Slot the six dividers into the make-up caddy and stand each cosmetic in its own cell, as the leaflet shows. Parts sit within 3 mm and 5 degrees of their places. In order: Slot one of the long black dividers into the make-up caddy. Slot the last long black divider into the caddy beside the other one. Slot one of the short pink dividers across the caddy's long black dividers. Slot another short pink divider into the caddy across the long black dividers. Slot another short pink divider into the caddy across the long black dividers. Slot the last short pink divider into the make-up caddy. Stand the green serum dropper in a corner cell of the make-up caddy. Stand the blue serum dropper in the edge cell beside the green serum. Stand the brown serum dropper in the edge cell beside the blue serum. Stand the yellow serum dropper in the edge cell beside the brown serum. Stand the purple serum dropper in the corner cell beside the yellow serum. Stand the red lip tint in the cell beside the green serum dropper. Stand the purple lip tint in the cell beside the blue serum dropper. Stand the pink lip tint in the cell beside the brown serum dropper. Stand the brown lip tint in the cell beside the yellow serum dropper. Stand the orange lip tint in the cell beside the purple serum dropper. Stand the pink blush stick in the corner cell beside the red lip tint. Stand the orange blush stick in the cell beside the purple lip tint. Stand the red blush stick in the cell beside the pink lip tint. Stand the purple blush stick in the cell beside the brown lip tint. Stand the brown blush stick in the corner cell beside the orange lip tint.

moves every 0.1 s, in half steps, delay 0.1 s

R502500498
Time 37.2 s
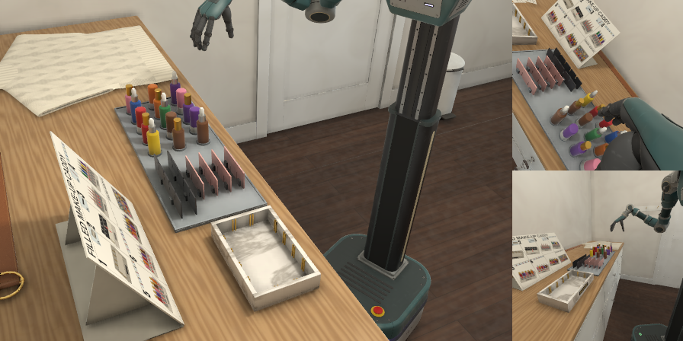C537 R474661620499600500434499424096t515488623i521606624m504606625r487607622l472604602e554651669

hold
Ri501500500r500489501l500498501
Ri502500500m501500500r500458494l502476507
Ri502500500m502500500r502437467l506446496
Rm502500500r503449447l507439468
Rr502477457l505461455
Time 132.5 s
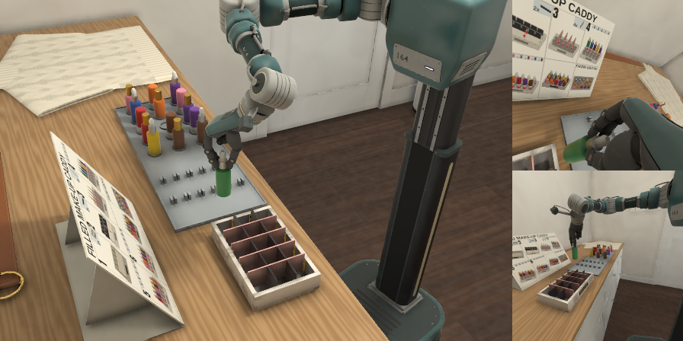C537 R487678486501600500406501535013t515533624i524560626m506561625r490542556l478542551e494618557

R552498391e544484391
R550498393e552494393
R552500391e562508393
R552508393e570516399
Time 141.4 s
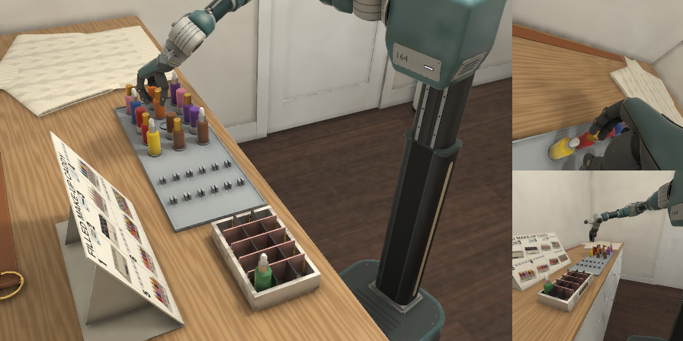C537 R431686578501600500406501535025t515527625i524567626m506567625r490540566l479539559e507619632

R444496603
R444496603
R444498603
R444506601
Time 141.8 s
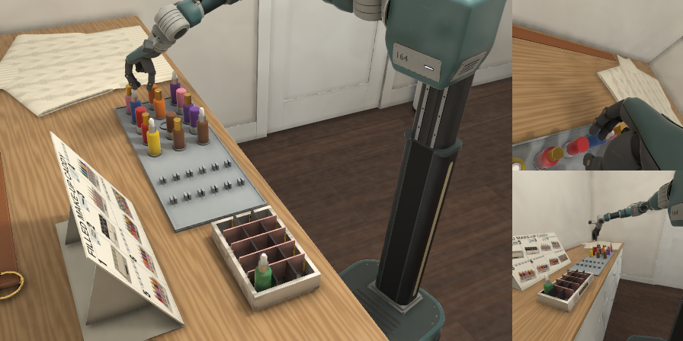C537 R419686599501600500406501535025t515527625i524567626m506567625r490540566l479539559e510618636

R448518595
R461536573
R477544546
R492534520e488506484
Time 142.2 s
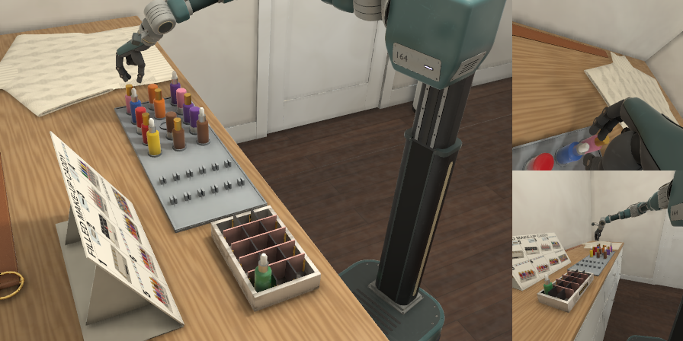C537 R410692615501600499406501535025t515527625i524567626m506567625r490540566l479539559e509620634

hold
hold
hold
hold
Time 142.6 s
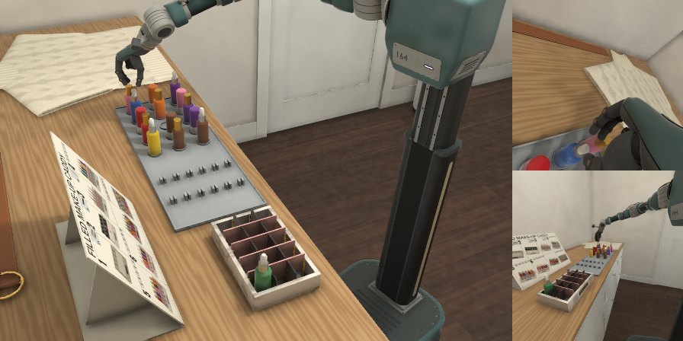C537 R409694616500600500406500535025t515527625i524567626m506567625r490540566l479539559e509620634

hold
hold
R506498496
hold
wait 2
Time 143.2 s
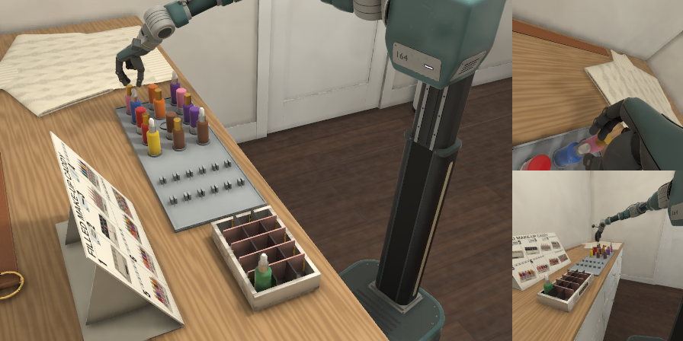C537 R410694615500600500406500535025t515527625i524567626m506567625r490540566l479539559e509620634

R504522502
R504546504
R504560502
R504556500t500504500i500497500m500498500
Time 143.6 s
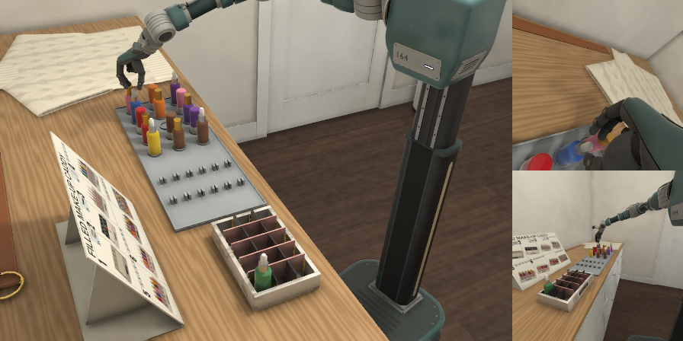C537 R410700616500600500406500535025t515527625i524567626m506567625r490540566l479539559e507622631

R504538498t500506500i500494500m500495500
R506518500
R504502500t500505500i500494500m500495500
Rt500500499i500499500m500495500
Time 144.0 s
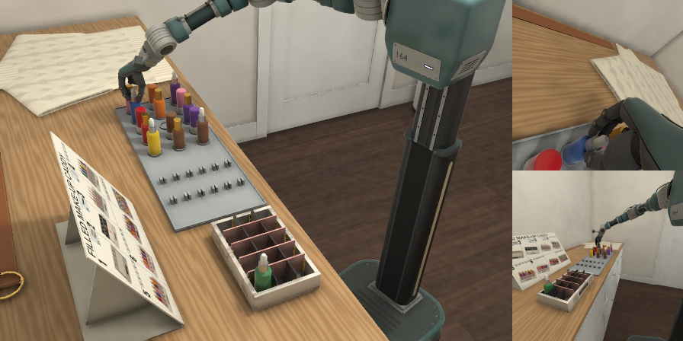C537 R410707616500600500406500535016t515531625i524562626m506563625r490540566l479539559e506624630

Rm500495500
Rt500506498i499496499m500499499
Rt501513497i499494498m500498498r500501498l500500498
R506484498r500500497
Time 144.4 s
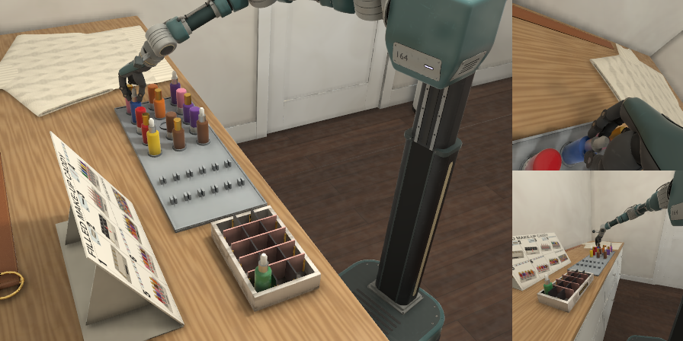C537 R409707616500600500406500535015t515531624i524561626m506561625r490540566l479539559e506624630

R506460500t501512497i499494498m500496498r500500497l501500497
R504426500i499493498r500500497
R504398498m500495498r500500497l501501497
R512388484t501512497i499492498r500500497
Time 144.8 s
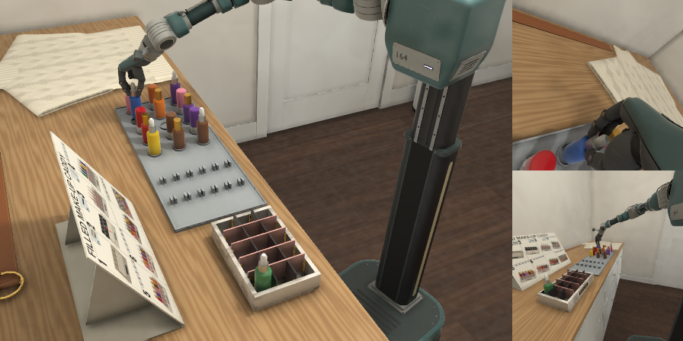C537 R410698616500600500406500535014t515533624i524561626m506561625r490540562l479539556e509620634

R525394462t501514496i498491497m500494497r500500497l500500498
R539414437r500500497l500500498
R549436417t502515496l500500498
R558460405500500498500m500494498r500501498l500501498
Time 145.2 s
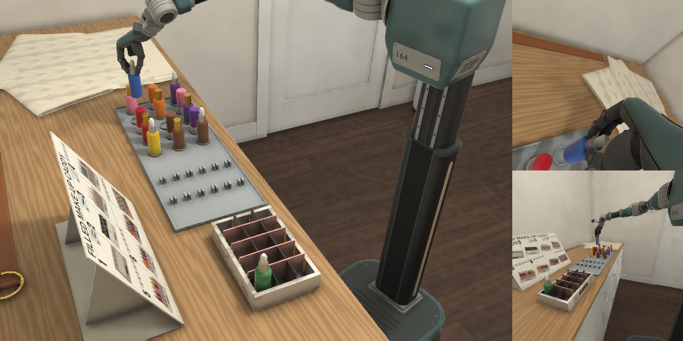C537 R415678608500600500406500535013t515533624i524560626m506561625r491540559l479540553e512617638

R560476397
R562486395
R564494395t502515495r499501499l500501499e480498480
R564498395e476496474
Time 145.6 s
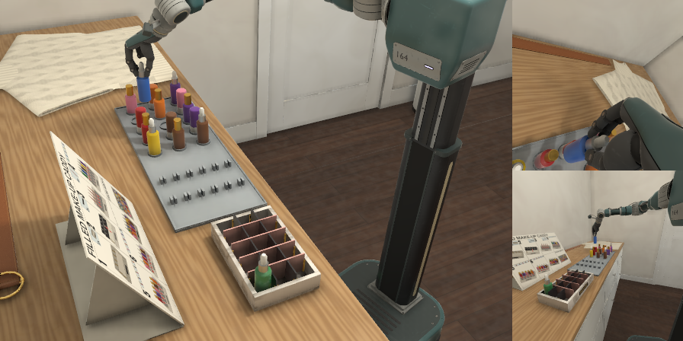C537 R426674587500600500406500535013t515533625i524561626m506561625r491541557l479541552e510617635

R564498393
R562498395r500502499
R562498395
R562500395
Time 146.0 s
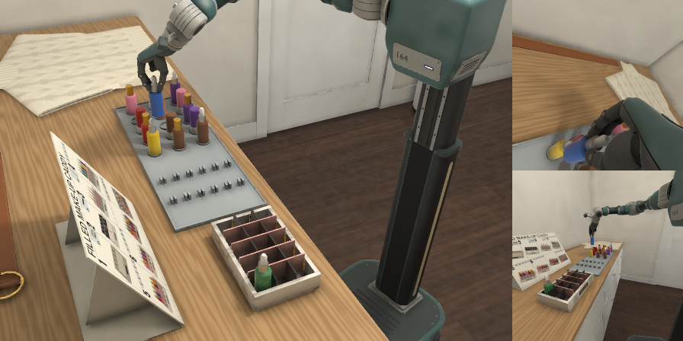C537 R438674566500600500406500535013t515533624i524561626m506561625r490542556l478542551e504617627

R564500395e465504437
R564498397e467500435
R564496395
R564498395
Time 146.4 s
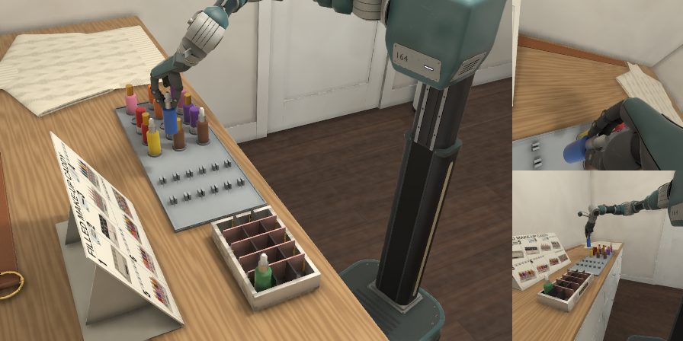C537 R450674545501600500406501535013t515533624i524561626m506561625r490543556l478542551e497618614

R562498395
R562498397e476504406
R562498397
R562498397
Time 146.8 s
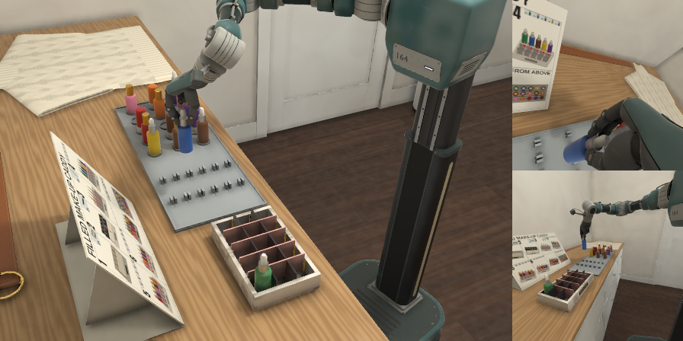C537 R462674524501600500406501535013t515533624i524561626m506561625r490543556l478542551e492619595

R564498395
R564498395
R564498395e508500392
R564498397e514478388
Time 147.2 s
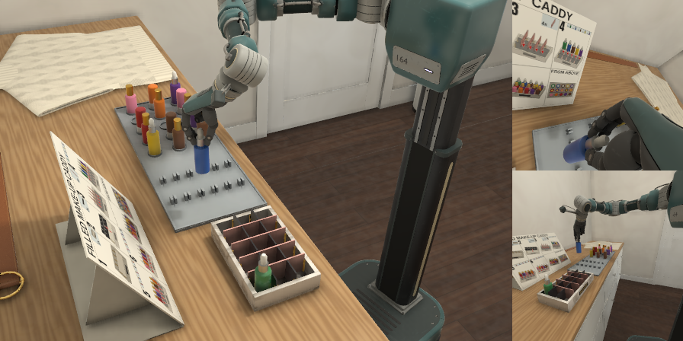C537 R474674503501600500406501535013t515533624i524561626m506561625r490543556l478542551e491621573

R562498397e520460388
R562502397e528472388
R562500397e536478391
R562506397
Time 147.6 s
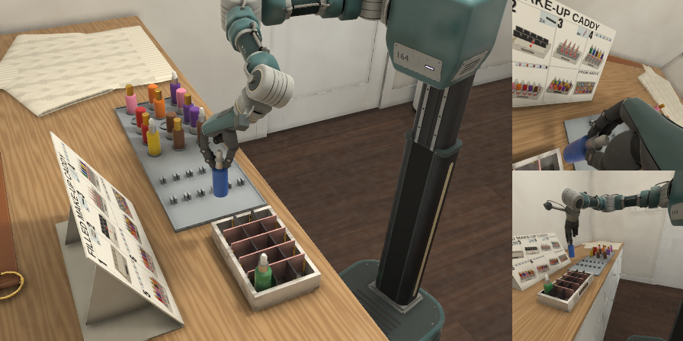C537 R486675481502600500406501535013t515533624i524561626m506561625r490543556l478542551e496615550

R560514399498500502500e552498395
R560532403e560514399
R555548411e563530407
R545564431e557542429
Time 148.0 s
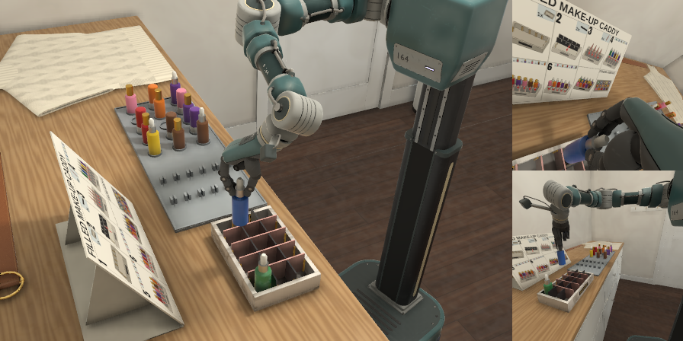C537 R497679461501600500407501536013t515533624i524561626m506561625r490543556l478542551e508617530

R527570456
R512556482
R506530496t503514496
hold
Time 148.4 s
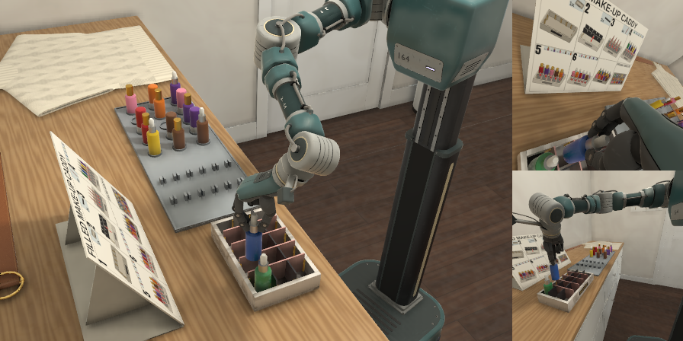C537 R502692453501600500407501536013t515533624i524561626m506561625r490543556l478542551e514624524

R502498502
hold
hold
R502502500
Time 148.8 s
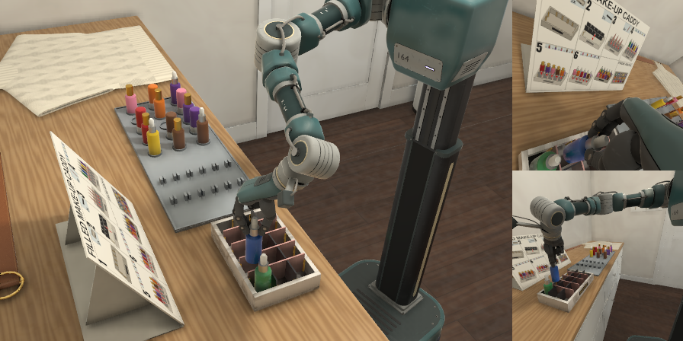C537 R502692453501600500406501535013t516533625i524561626m506561625r490543556l478542551e513624524

R502506502498500500500
R502512502
R502518502
R502528500
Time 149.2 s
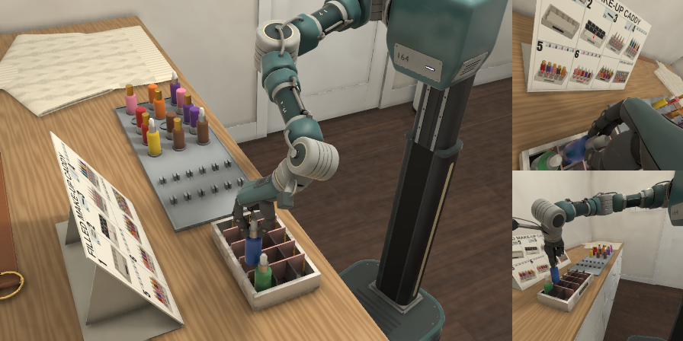C537 R502695453501600499406502535013t516533625i524561626m506561625r490543556l478542551e513626524

R504536500
R504544500
R502546502
R502540502
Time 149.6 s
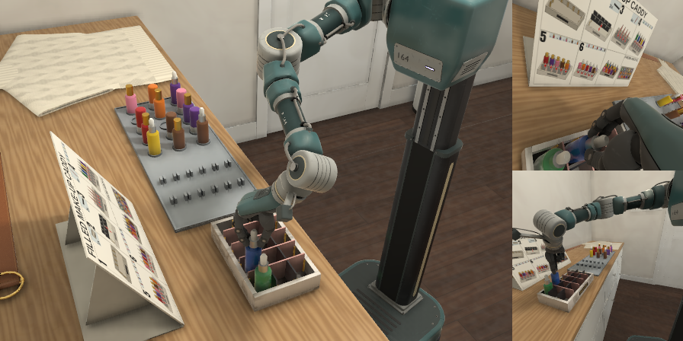C537 R502703453502600499406502535013t516533625i524561626m506561625r490543556l478542551e515631524

R502528502
R502518500
R502512500e506520500
hold
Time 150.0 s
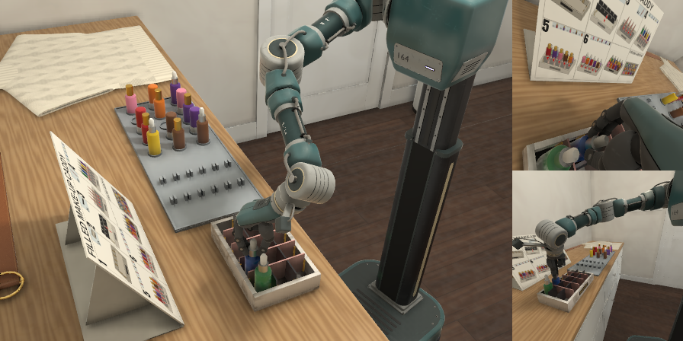C537 R502708453501600499406502535013t516533625i524561626m506561625r490543556l478542551e516634523

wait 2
Rt501511497i499493498m500496499
Rt500504499i500498499m500499499
Rt500499500i500501500m500501500
Rt500499500i500501500m500501500
Rt500498500i499502500m500502500
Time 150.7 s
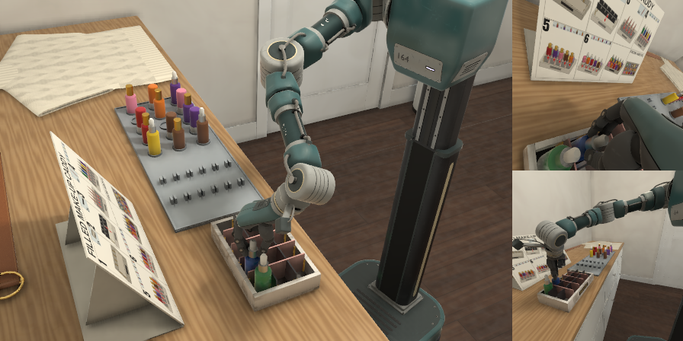C537 R502708453501600499407502535017t516531625i524563626m506563625r490543556l478542551e516635524

Rt500498500i500502500m500503500
Rt500495500i500505500m500505500r500499501l500499501
Rr500499502l501497503
Rt499498499m500502500r500498506l500498505
Ri500500499r500499504
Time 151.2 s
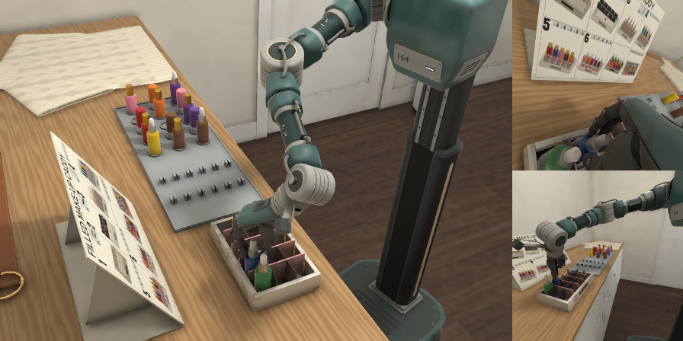C537 R502708453501600499406502535026t516526625i524567626m506567625r490541559l479539554e516635524

Rt499500500l500500502
Rr500498503l501500502
Rr500498503
Rr500499503
Rr500500502l500500502
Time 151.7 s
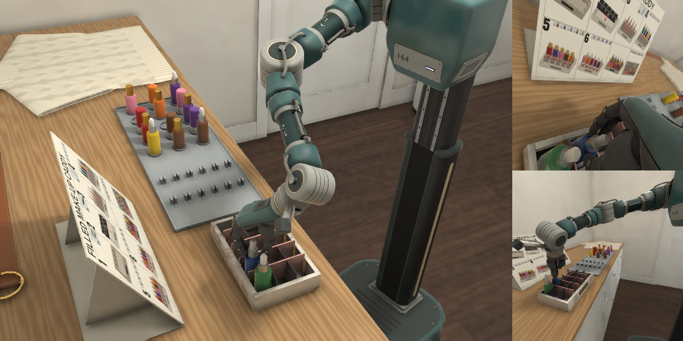C537 R502708453501600499406502535026t515526625i524567625m506567625r490539564l479539557e516635524

hold
Rr500501501l500500502
Rr500501501
R502500502
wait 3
R502472502
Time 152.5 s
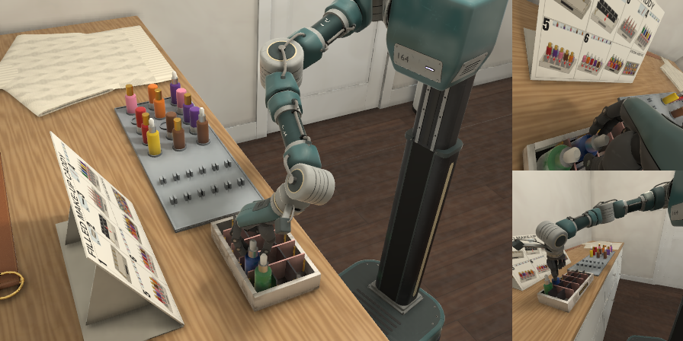C537 R502708453501600499406502535026t515526625i524567625m506567625r490540566l479539560e516635524

R502440502
R500410506
R498404516
R487422548e455454541
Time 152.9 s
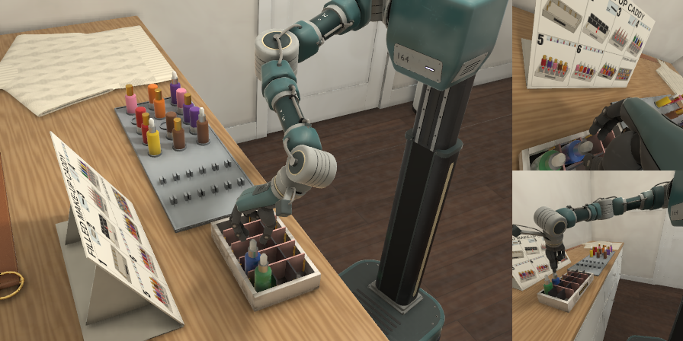C537 R501693454501600498406502535026t515526625i524567625m506567625r490540566l479539560e512628527

R479452580
R472480604
R470492610
R472500610
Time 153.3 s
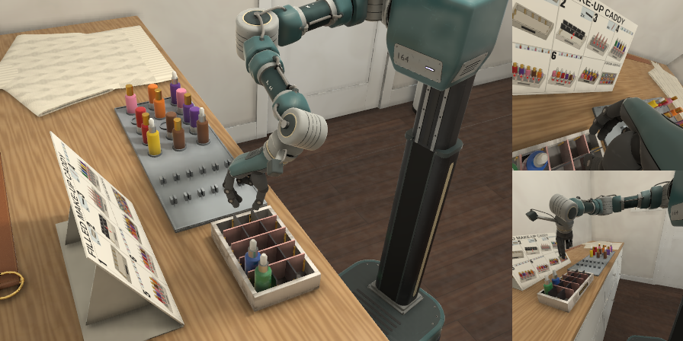C537 R496686473501600498406502535026t515526625i524567625m506567625r490540566l479539560e500623544

R472500608e458494599
R474500606e464486601
R472500608502500500500
R472500608
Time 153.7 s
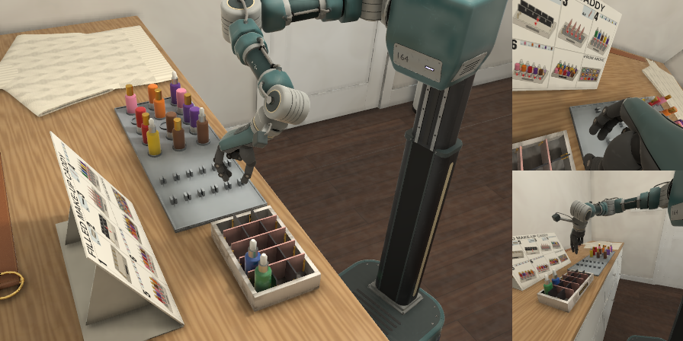C537 R490687495501600498406501535026t515526625i524567625m506567625r490540566l479539560e492622564

R470498608
R472498608502500500500e492486610
R472500608
R472498606
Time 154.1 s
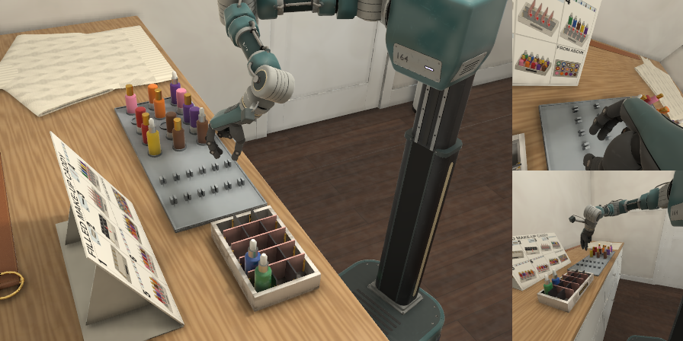C537 R484686517501600499406501535026t515526625i524567625m506567625r490540566l479539560e491619587

R472500606
R472498608
R472498608502500500500
R472496608e540490611
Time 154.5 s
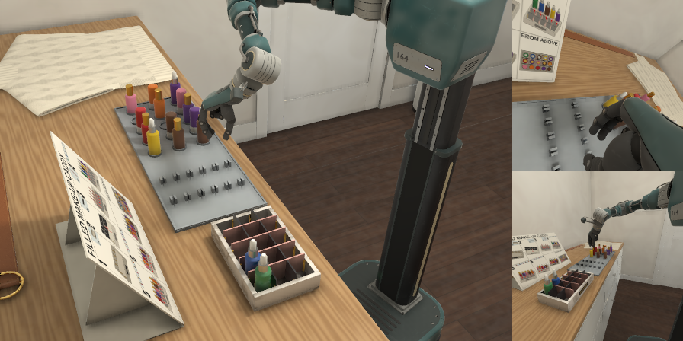C537 R478686539501600499406501535026t515526625i524567625m506567625r490540566l479539560e496619610

R472498606e548490609
R470498606e554488605
R472498608
R472496608
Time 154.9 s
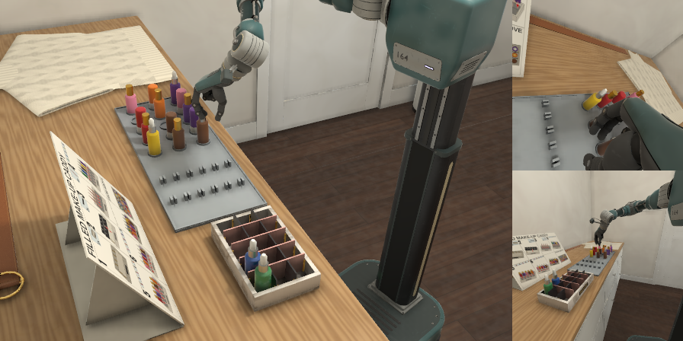C537 R471686560501600499406501535026t515526625i524567625m506567625r490540566l479539560e507617631

R472500608
R472508606
R474520600
R481536576
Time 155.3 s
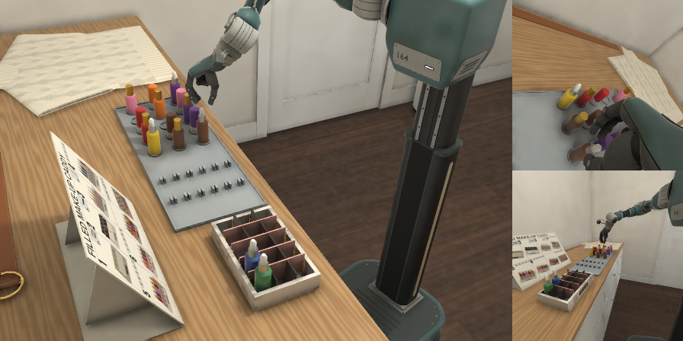C537 R466688582501600499406501535026t515526625i524567625m506567625r490540566l479539560e521616647

R487544548502500502500
R496532520
hold
hold
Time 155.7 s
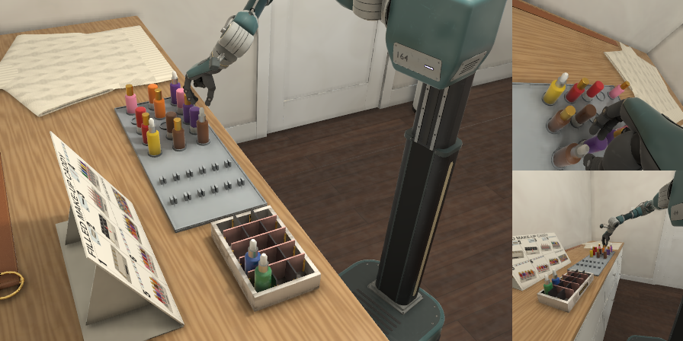C537 R464694588500600500406500535026t515526625i524567625m506567625r490540566l479539560e523616648

R504498500
hold
R504512500
R506534500498500500500
R506554502
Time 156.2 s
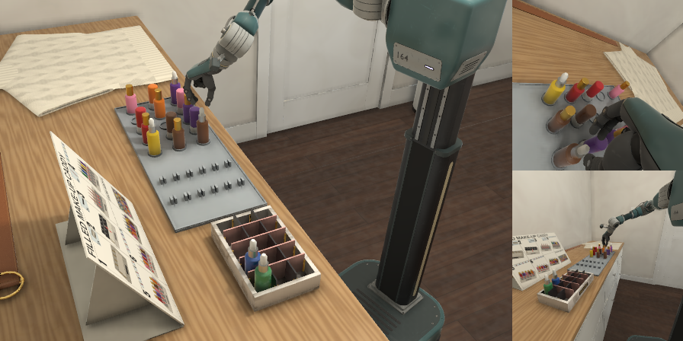C537 R464696588500600500406500535026t515526625i524567625m506567625r490540566l479539560e522616648

R506562502
R504550498t500506500i500497501m500495500
R504528498
R502508500t500506500i500496500m500495500
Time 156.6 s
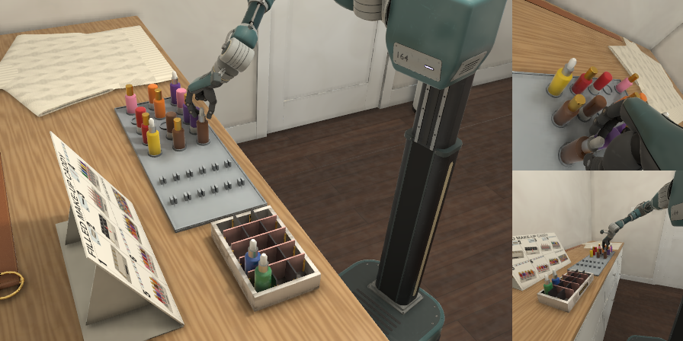C537 R464707588500600499406501535021t515529625i524566626m506565625r490540566l479539560e519617645

R504500500t500505500i500493500m500495500
Rt500500499m500499500
Rt500502500i500498500
R502500500t501508498i499498499m500497499l500500499
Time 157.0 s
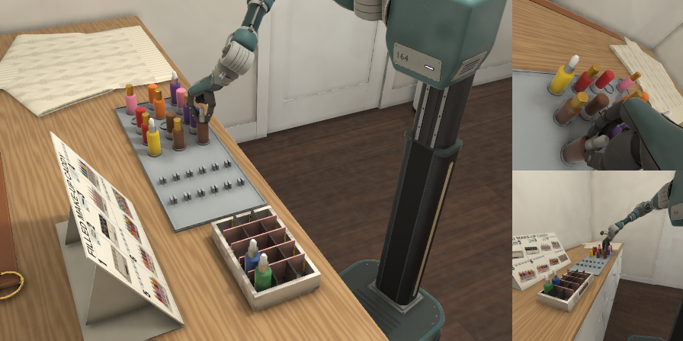C537 R464707588500600499406500535016t515530625i525561626m506562626r490540566l479539560e519617645

R502496500t501514496i499497498m500495498r500500497l501500497
R504476500i499496498
R504452494500500500500i499494498m500494498r500500497
R510430472t501511497i498493498r500500497l501500498
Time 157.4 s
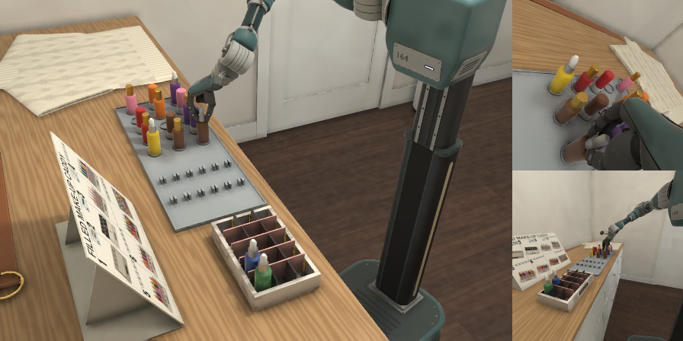C537 R464705588500600499406501535014t515533624i524562626m507562626r490540563l479539557e521617646

R517424446t501512497m499493497l501500498
R523438418t501514496i498492498m499492497r500500497l500500498
R528460400t502516495r500500497l500500498
R532478390i499492497l500500498e433504429
